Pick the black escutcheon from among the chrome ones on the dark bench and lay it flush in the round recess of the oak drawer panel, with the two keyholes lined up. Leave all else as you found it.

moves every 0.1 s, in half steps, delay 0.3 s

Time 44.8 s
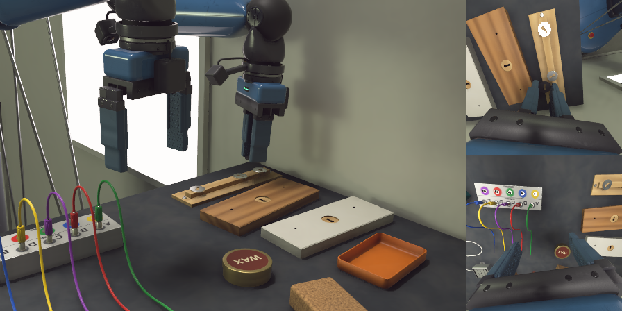C519 R477560418500600500559500581094e405513449 L512581483495600495470503595024e452518535

L509502446502578495500
L509502451501570497500
L507504463501556497500
L506504475501538497500
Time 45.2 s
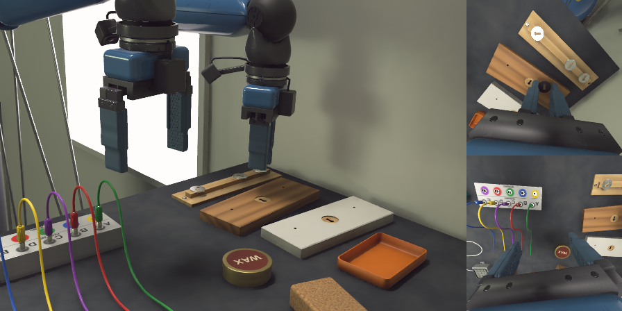C519 R478560418500600500559500581094e405513449 L514580470498600498535502594024e458514526

L502502486500520500500
L500500496500506500500
hold
hold
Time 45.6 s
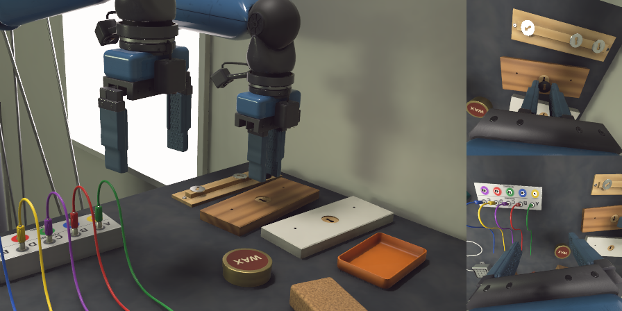C519 R478560418500600500559500581094e405513449 L516581461500600500571500570024e462510519

L499514503
L500530504
L500536504
L501534502499502498500
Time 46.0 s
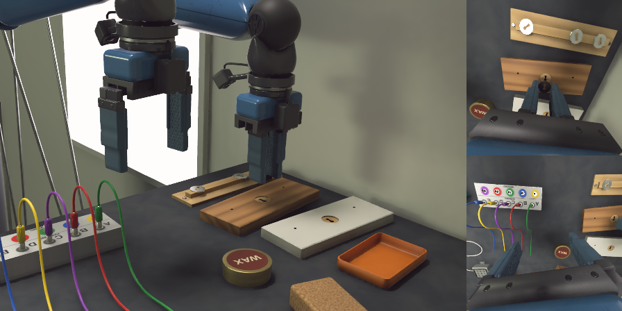C519 R477560418500600500559500581094e405513449 L516581460500600500573500568024e462510518

L501526502
L498516501500500500500
L498508501
hold
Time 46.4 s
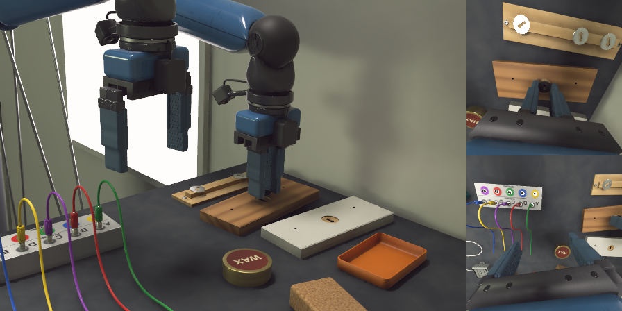C519 R478560418500600500559500581094e405513449 L516588461500600500573500568024e463509518

hold
hold
L498502501500500500510
L498500501500500500506
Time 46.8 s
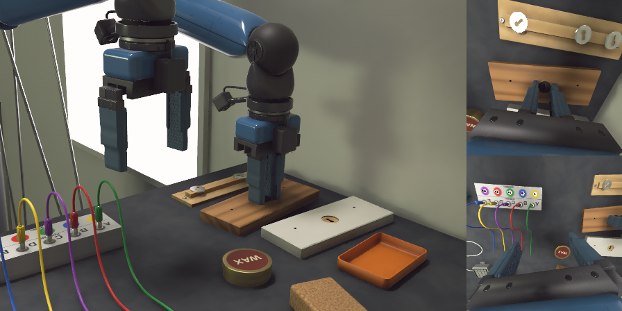C519 R477560418500600500559500581094e405513449 L516590461500600500574500568024e464509517

hold
L500500500500500500481
hold
hold
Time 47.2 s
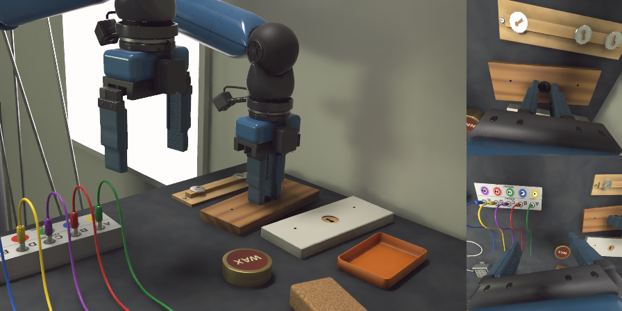C519 R477560418500600500559500581094e405513449 L516590461500600500574500568032e463509517

hold
L498500501
L498504501
L500506500
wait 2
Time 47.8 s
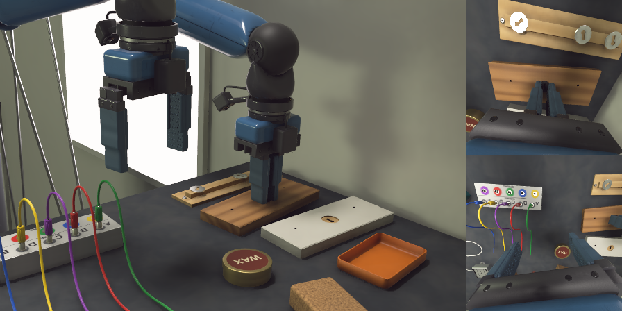C519 R478560418500600500559500581094e405513449 L516590461500600500574500568013e463509517

hold
L496474502500500500540
L494440505500500500540
L487412511500500500540
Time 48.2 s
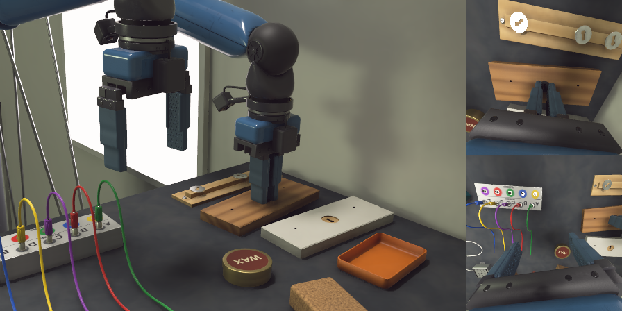C519 R477560418500600500559500581094e405513449 L516590461500600500574500568013e464508517

L477404516500500500540
L471420519500500500540
L475446517500500500540
L487472511500500500540
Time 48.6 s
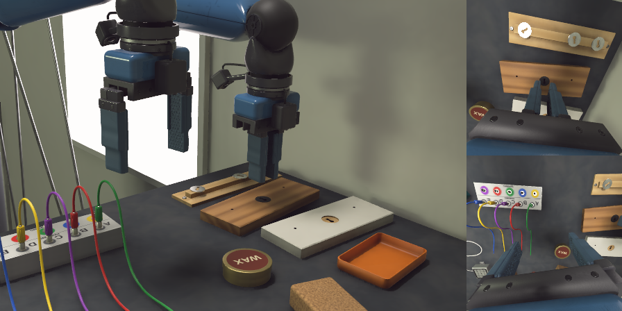C519 R478560418500600500559500581094e405513449 L515579462500600500574500568024e460512521

L497492504501500502531
hold
hold
hold
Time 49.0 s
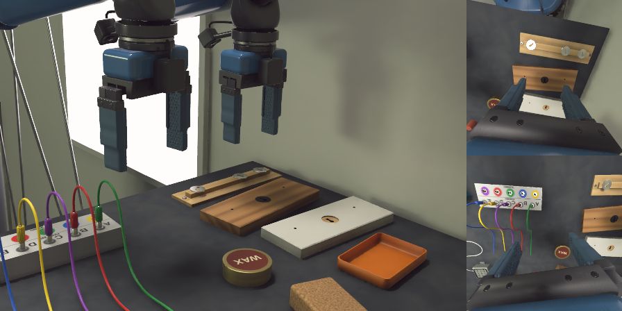C519 R477560418500600500559500581094e405513449 L510566466501600499574500568077e456514525

hold
hold
hold
hold
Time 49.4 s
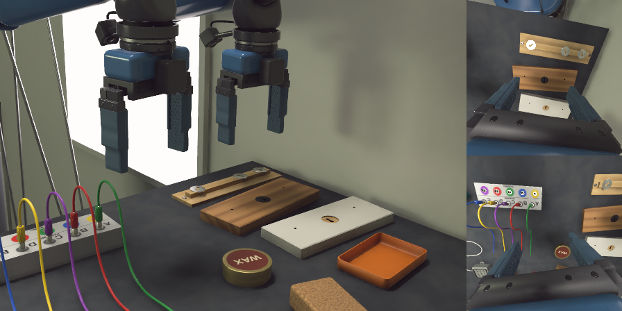C519 R478560418500600500559500581094e405513449 L510566466500600500574500568094e456514525

hold
hold
hold
hold
